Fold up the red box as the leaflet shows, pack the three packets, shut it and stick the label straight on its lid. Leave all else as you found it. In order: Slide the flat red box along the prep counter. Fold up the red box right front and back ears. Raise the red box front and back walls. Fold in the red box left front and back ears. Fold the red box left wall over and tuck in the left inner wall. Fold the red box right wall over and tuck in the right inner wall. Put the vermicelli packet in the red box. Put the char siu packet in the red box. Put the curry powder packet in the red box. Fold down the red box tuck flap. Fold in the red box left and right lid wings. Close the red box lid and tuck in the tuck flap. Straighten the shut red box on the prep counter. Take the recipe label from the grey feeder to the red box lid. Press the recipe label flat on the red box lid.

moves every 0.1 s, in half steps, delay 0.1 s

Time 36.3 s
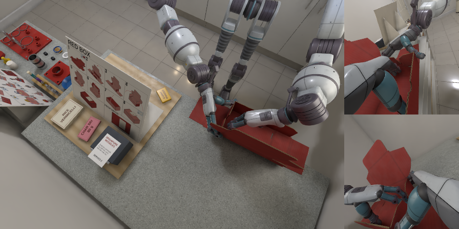C568 R564679318583534456454498411119t520464637i528657633m504648643e486646468 L584686311497600499600503504119t522512652i530370654m506371654e676660395

R504500498502498501500
R504502498502498501500 Lm501503501
R504502498501496498500t502502502m501496501
Lm501502501
Rt500503502i501498501m500494502
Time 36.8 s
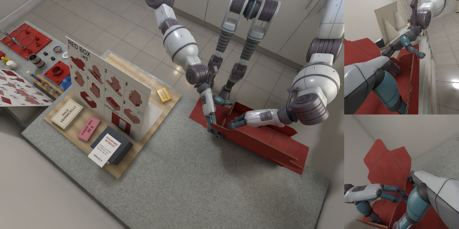C568 R564680318585533458456498410119t523465638i528657632m505648643e484643466 L584686311497600499600503504119t522512652i530370654m506371655e676660395

R504502498502500501500t499504502
Rm501494502
Rt499505503i501498502
Rm501493503 Lt501497500m501502501
Rt499505503i501498502
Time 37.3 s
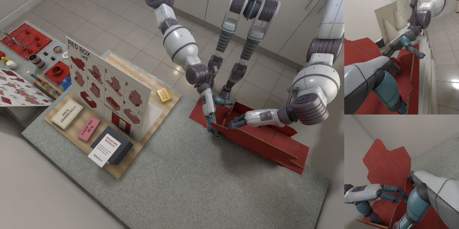C568 R564680319584534458456499410119t522466639i529656634m505647643e484643467 L584686311497600499600503504119t522512652i530370654m506370655e676660395

R504502498t499505504i501497502m500492503 Lt501496501
Rt499506504i501497502m500492503
R504502498t499506504i501497502m500491503 Lm501501501
R504502498500498500500t499506503i500497502m500491503 Lt502495501
R503502500500496500500t499506503i500497502m501490503
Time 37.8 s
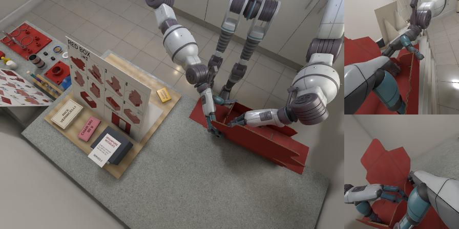C568 R564679319584534458456498410119t521470642i529653636m505645645e484643467 L584686311497600499600503504119t521512651i530370654m506371655e676660395

R502502501500494500500t499507503i500496502m501489503
R500504503t499507504i501496503m501489504 Lm501500501
R500504503500494500500t499507503i500493504m501489504
R502504504501492498500t499507503i500493504m500489504
R500504503503492500500t499508502i500493503m500488504 Lm501500500
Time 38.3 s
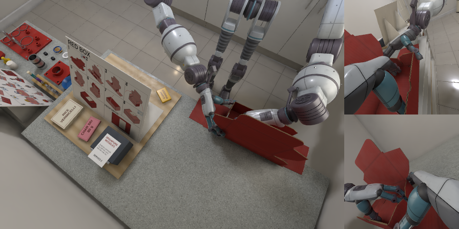C568 R563679320586534461459498409119t520476645i530644641m506642646e481639465 L584686311498600499600503504119t522512651i530370654m506370655e676660395

R500504503503492500500t499508503i500495503m500487504
R501504506t500509503i500494503m500485504
Rt500509503i500493504m500484505
R505504503501496498500t499510503i500491504m500483505
Rt499510503i500490505m499482505 Lm500500501
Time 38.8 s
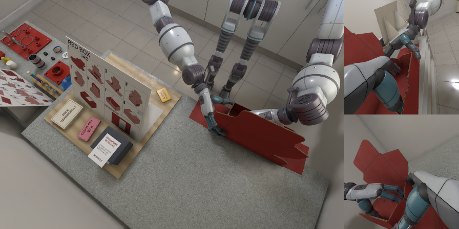C568 R562679320586534463462497408119t520481647i530641644m506640649e478636463 L584686311498600499600502504119t522512651i530370654m506370654e676660394

Rt499511503i500489505m499481505 Lm500500502
Rt499512503i500489504
Rt499513503i500488504
Ri500487504m500481503 Lm500499501
Rt498514503
Rt498515503i500486504
Rt498516504i500485505m500480504
Ri500484505
Rt499517504m499479503 Lm500498501
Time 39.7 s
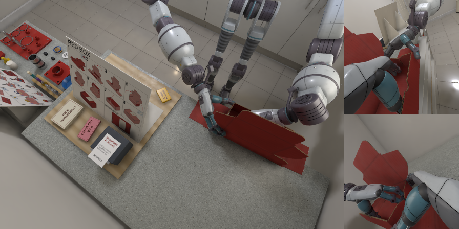C568 R562679320586534463461497408119t520481647i530639645m506638650e478636464 L584686311497600499600503504119t522512651i530370654m506370655e676660395

Rt499518504i500483505 Lt501495501
Rt499519504
Ri500482505
Rt499519504
Ri500481505
Lm499498500
Lm499497500
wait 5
Rt500519504i500480505m499479503
hold
hold
Lm500496500
Ri500479506
hold
Lm500496501
Rt501515504i500485505m499485503
R512508504503498500500t500504501i500496501m500496501
R513510502503500500500t500499500i500500499m500501500
R512512501501502498500i500500499
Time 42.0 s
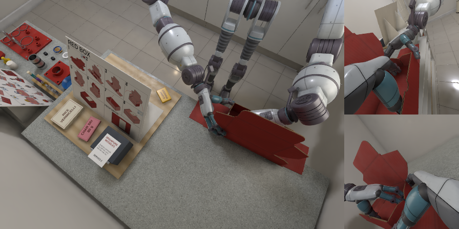C568 R562679320586534462461497408119t520481648i530640645m506640650e479637464 L584686311497600499600503504119t522512651i530370654m506370655e676660395

R511512498501504498500t499499499m500499500
R510512497502506501500 Lm500496500
R506512495502506501500m500496501
R506512495501506498500t499503501i499496502m499496501 Lt502496501
R505512496501506498500
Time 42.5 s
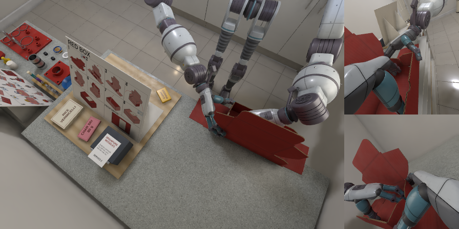C568 R563680319584534459457497410119t520477646i531642643m507642649e484643467 L584686311497600499600503504119t521512651i530370654m506370655e676660395

Rt500505502i499495503m499496501
R502510497t500506502 Lm500496499
Rt501503502i499501500m499495501
Rt502513504i499498500m499493501 Lt503496501
Rt501527507i499490503m500489502
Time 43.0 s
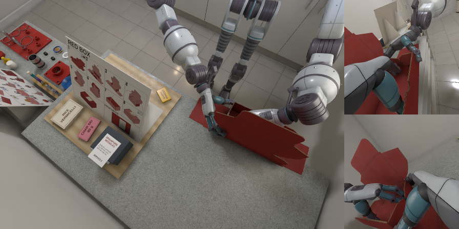C568 R564681319584534457456497410119t520476645i530642644m506640649e485645468 L584686311498600499600502504119t521512651i530370654m506368654e676660394

Rt501538507i499482505m500485502
Rt501533506m500484502 Lm500498501
Rt500532506i500484505m499484503
Lm500499501
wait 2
Lt503496501
Lm500499501
Lm500500501
hold
Lt504496501
hold
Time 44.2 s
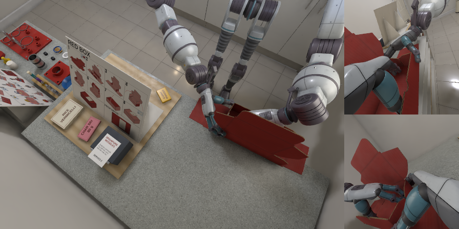C568 R564681319584534458456497410119t521482648i530640644m507640649e485644468 L584686311498600499600502503119t522512651i530370654m506369654e676660394

Rt499531505
Lm501500501
Lm501501501
L499520502t502489504i500501500m500502501
R501506498500502500500 L500502503t500486503i500504501m500506500
R500504497 L502478504t500483502i500507501m500509500
Rt498530505i500483506m499482503 L502444504t500485501i500509501m500512500
L505416503499500502500t499491499i500510500m500511500
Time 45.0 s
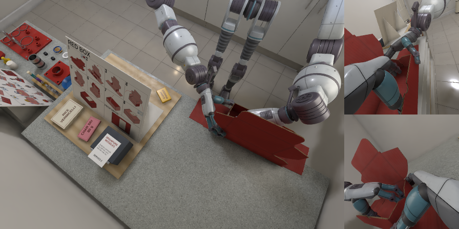C568 R564681319584534458456497410119t521482648i530640644m507640649e485644468 L584680312498600500600502504097t521496654i530378655m506378654e677659393

R499504502 L505412503498494503500t500492500i500510500m500511500e499490487
Rt498528504 L503422502499486504500t500491500i500510500m500511500e495496497
R495506504500504500500t498527504i501484505m500483503 L497442498497476508500t500489500i500510500m500511500e493506510
R488506504500506500500 L494464491495470511500t500491500i500511500m500511500e494516525
R485508504502508501500t497526504 L494486491494466513500t500498500i500510500m500511500
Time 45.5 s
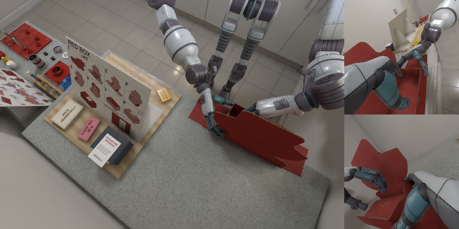C568 R562681319583534456454497411119t520482648i531641644m507640649e486646470 L584662311493600495598508519066t521482653i530395655m506395654e676659393

R483504503500508500500 L494486488494464513500t500499500i500510500m500505500
R483504503500508500500 L491484489494464513500t500499500i500504500m500505500
R483506503500508500500 L491486489494464513500t500498500i500503500m500504500
R490508503500506500500t497525504m499483503 L492488490494464513500t500496500i500504500m500502500
R496510502 L492486490494464513500t501482497i500514498m500506499
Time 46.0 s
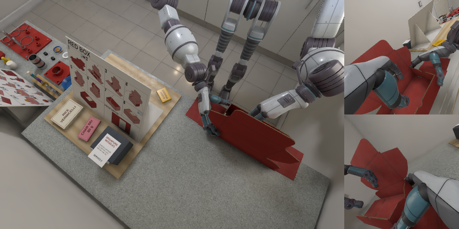C568 R558681319580534451448497414119t520482648i531641645m507640649e490650475 L581657308484598486585521548055t521480653i530405655m506404654e672665403

L491486489492464511500t500499500i500500499m500501500
L491486489492462511500t500504500i500496500e474522540
R499510502 L490486490491462513500e488516531
L489486488491464513500m500499500e498510520
L481488475492468511500e494502505
